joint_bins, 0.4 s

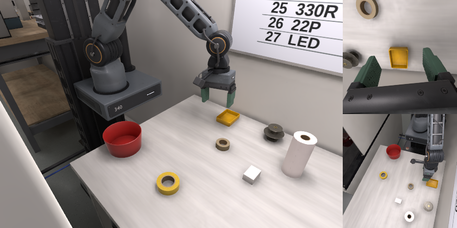R joints -20 29 100 -6 46 -76, 516 153 114, 10 -5 -99, -98 -18 -9, 80. Torso joints 392. Camera 861 -391 483, -60 57 -56, 70 71 -3

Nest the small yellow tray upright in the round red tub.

128 157 105 196 126 103 217 128
